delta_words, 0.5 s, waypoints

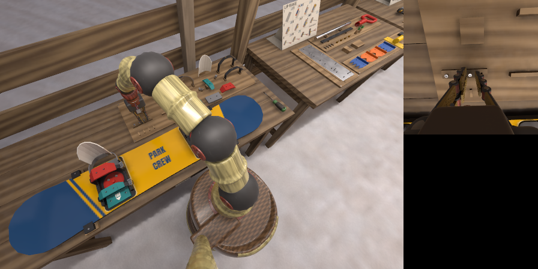R -356 834 563, -1 100 0, 85 0 53, 22. Base. Camera 867, 0 88 48, 100 -1 0

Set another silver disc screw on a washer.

R up 1 near 1 close 22 B500500500
